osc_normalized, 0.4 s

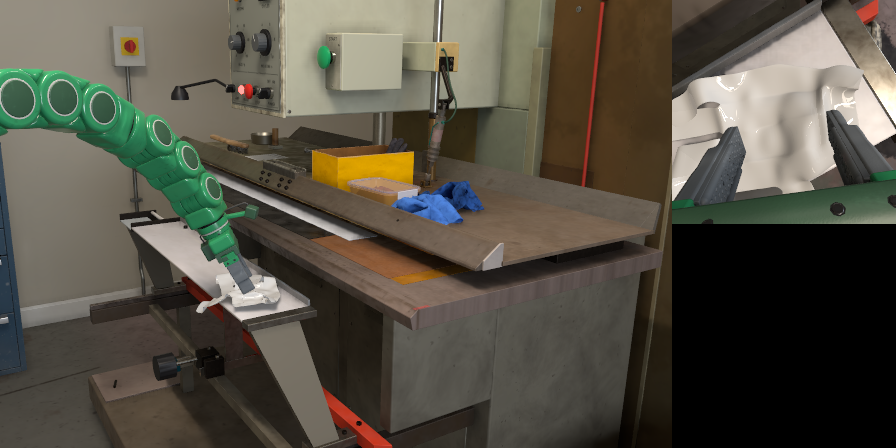R 856 295 806, 42 -16 -89, -35 -94 0, 74. Camera 306 -976 1295, 51 82 -25, 85 -52 1

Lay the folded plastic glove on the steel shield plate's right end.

[0.054, -0.020, -0.105, 0.000, 0.000, 0.000, -0.57]
